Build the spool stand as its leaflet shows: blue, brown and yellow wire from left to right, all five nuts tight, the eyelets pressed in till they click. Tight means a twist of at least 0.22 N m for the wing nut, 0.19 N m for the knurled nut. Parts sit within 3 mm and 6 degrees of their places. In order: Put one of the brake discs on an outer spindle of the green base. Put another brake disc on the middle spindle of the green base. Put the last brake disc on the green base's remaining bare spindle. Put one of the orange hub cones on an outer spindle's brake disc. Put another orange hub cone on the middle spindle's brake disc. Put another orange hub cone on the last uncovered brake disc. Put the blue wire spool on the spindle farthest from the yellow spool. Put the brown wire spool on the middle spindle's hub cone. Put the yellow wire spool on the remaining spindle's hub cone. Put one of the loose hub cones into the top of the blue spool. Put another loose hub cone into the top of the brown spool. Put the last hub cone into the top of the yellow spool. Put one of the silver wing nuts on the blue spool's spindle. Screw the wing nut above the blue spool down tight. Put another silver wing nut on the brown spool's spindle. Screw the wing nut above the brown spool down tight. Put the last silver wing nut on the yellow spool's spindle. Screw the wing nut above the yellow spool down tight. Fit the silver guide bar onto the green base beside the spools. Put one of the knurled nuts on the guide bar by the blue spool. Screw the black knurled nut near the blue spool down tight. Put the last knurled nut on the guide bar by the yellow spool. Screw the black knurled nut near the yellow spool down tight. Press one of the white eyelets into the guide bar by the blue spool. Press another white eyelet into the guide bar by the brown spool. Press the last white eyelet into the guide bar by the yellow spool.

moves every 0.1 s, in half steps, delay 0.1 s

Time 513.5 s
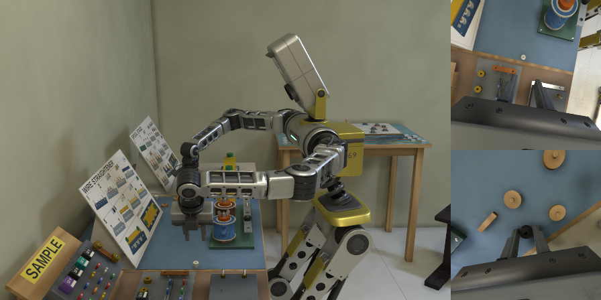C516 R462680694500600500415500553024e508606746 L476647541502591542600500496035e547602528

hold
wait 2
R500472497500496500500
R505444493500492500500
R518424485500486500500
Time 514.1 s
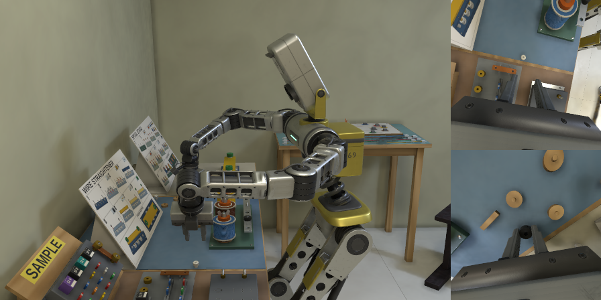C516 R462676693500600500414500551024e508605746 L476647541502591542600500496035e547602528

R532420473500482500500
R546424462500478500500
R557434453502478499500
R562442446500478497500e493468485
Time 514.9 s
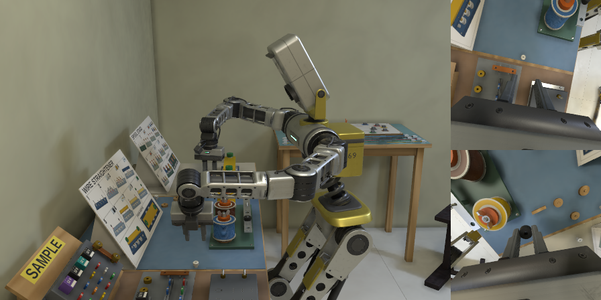C516 R484650674499600500403499524024e507592743 L476647541502591542600500496035e547602528

R574478436499478498500
R574486433499478498500
R574494433500478500500
R575508434500480500500
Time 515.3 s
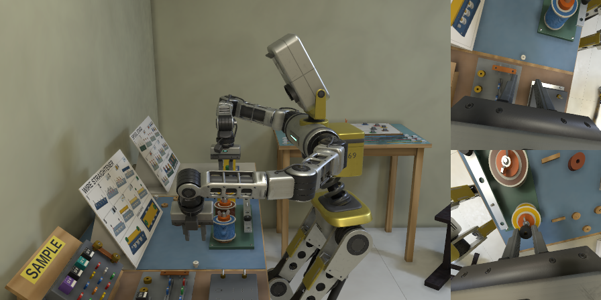C516 R500646660500600500400500507024e502589734 L476647541502591542600500496035e547602528

R572522437499480498500
R562542446499480498500e480508433
R548558457500480500500e483522442
R529558476500484500500e488528463
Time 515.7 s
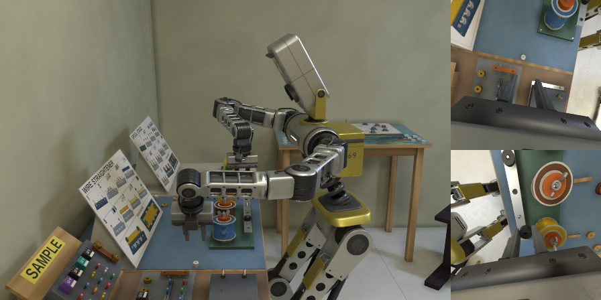C516 R515652647500600500400500492024e497589718 L476647541502591542600500496035e547602528

R512548490499490498500
R503528497
hold
hold
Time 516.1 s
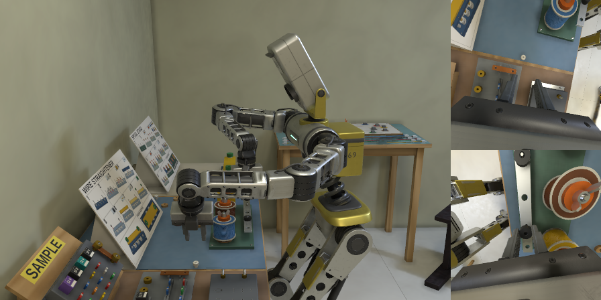C516 R518661645500600500401500486024e496594713 L476647541502591542600500496035e547602528

hold
R498506501
R498512501
R498514501
R499512498
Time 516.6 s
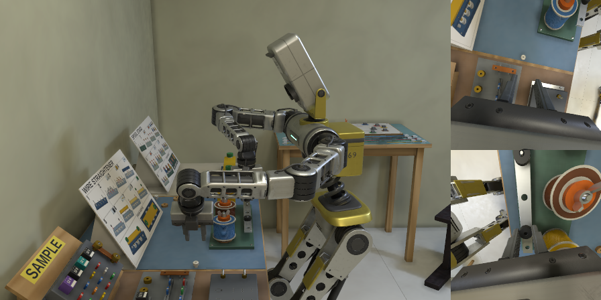C516 R518662645500600500401500486024e496595713 L476647541502591542600500496035e547602528

R499512498
R500512500
R500510500
R500504500
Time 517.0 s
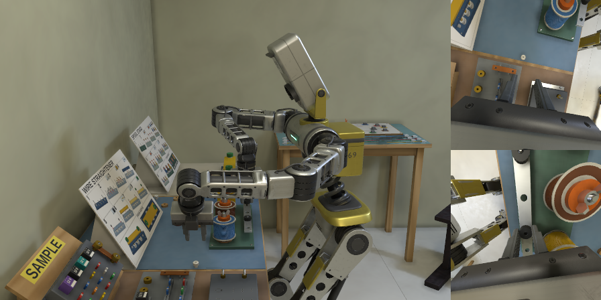C516 R517664645500600500401500486024e495596713 L477647541502591542600500496035e547602528

hold
hold
R500504500
R500508500501500502514
R500506500501500502505
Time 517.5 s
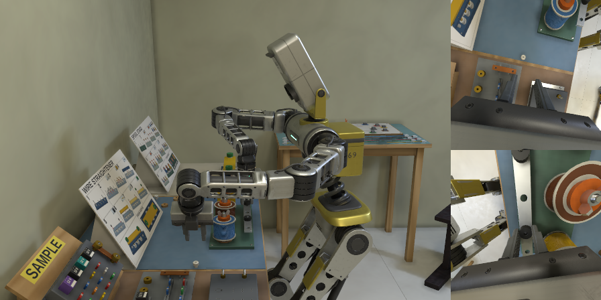C516 R517666645500600500401500486029e495597713 L476647541502591542600500496035e547602528

hold
R503500510
R505498519
R505498522
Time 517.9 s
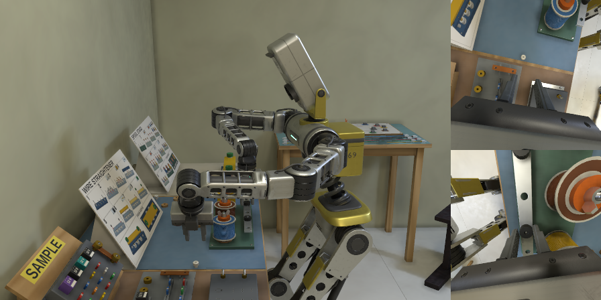C516 R518666646500600500401500486029e495597713 L476647541502591542600500496035e547602528

R508500519
R513500515
R519500513
R525500508
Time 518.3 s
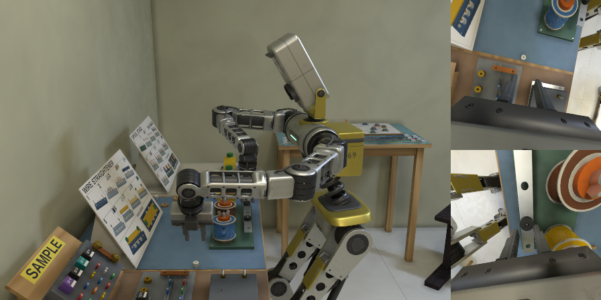C516 R519666650499600500401499486030e496597716 L476647541502591542600500496035e547602528

R527500501
R525502495
R522502492
R518500487
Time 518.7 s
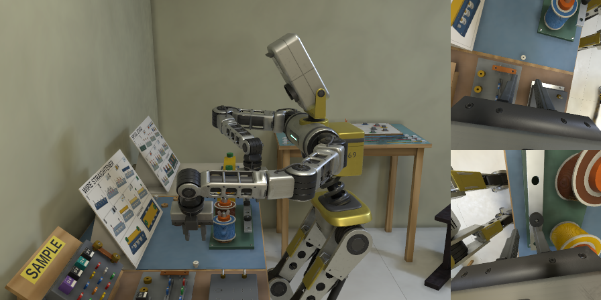C516 R523666651499600501401499486029e496597716 L476647541502591542600500496035e547602528

R515500477
R509500464
R504500455
R499500462
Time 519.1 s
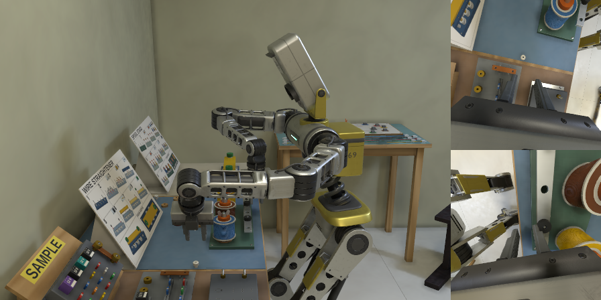C516 R526666648500600501401500486028e495597711 L477647541502591542600500496035e547602528

R493500472
R486500480
R481500487
R475500492
